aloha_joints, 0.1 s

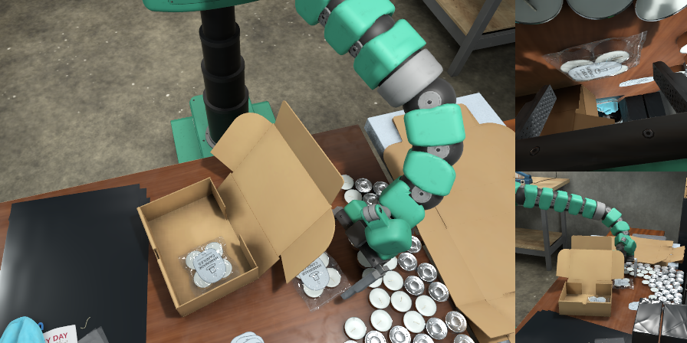R joints -6 34 -10 2 -49 28 113, 773 45 42, 18 -70 -69, 97 24 1, 110. Torso joints 390. Camera 970 -144 736, -52 14 -84, 26 97 0
[-0.107, 0.586, -0.172, 0.042, -0.855, 0.494, 1.974, 1.00, 0.390]

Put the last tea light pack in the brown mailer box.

[-0.104, 0.589, -0.168, 0.043, -0.858, 0.489, 1.977, 1.00, 0.389]
